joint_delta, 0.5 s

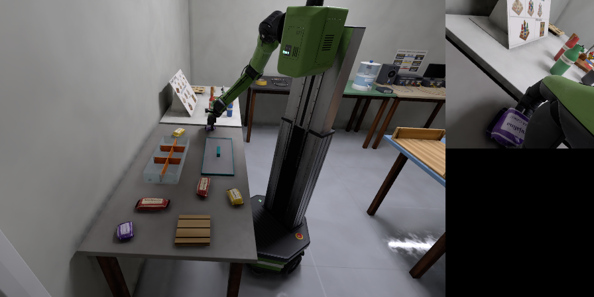R joints -32 39 83 -65 130, 157 -535 774, 10 -4 -99, -35 -94 0, 50, tips 14 14 124, 24 79 125, 6 78 125, -10 40 59. Torso joints 854. Base. Camera 871 601 1433, -50 -69 -53, -82 56 5

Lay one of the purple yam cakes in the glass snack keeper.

R354633622558524485t501512499i499494499m500495499r500501498 B500500500
